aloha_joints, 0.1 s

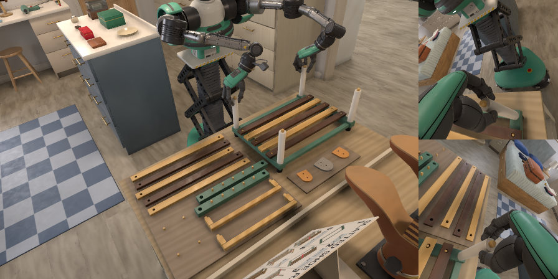R joints 114 24 -116 80 91 -108 151, 538 -199 189, 1 -1 -100, -21 -98 1, 16, tips 14 30 124, 23 60 125, 6 62 125, -10 43 56, -22 42 51. L joints 99 28 -97 49 125 -109 -125, 538 204 187, 0 0 -100, 86 51 0, 16, tips 14 -31 124, 23 -62 124, 6 -63 125, -10 -43 56, -22 -42 51. Torso joints 245. Base. Camera 1360 -764 839, -68 35 -65, 53 84 -11
[1.733, 0.482, -1.698, 0.847, 2.186, -1.907, -2.176, 0.17, 0.014, -0.031, 0.124, 0.023, -0.062, 0.124, 0.006, -0.063, 0.125, -0.010, -0.043, 0.056, -0.022, -0.042, 0.051, 1.983, 0.422, -2.020, 1.390, 1.582, -1.884, 2.644, 0.17, 0.014, 0.030, 0.124, 0.023, 0.060, 0.125, 0.006, 0.062, 0.125, -0.010, 0.043, 0.056, -0.022, 0.042, 0.051, 0.245, 0.000, 0.000, 0.000]

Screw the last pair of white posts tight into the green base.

[1.734, 0.479, -1.700, 0.847, 2.184, -1.909, -2.172, 0.01, 0.014, -0.047, 0.119, 0.022, -0.057, 0.123, 0.006, -0.055, 0.121, -0.010, -0.043, 0.056, -0.022, -0.042, 0.051, 1.979, 0.423, -2.019, 1.385, 1.586, -1.883, 2.638, 0.02, 0.017, 0.045, 0.120, 0.023, 0.054, 0.123, 0.006, 0.057, 0.123, -0.011, 0.042, 0.056, -0.021, 0.041, 0.051, 0.245, 0.000, 0.000, 0.000]
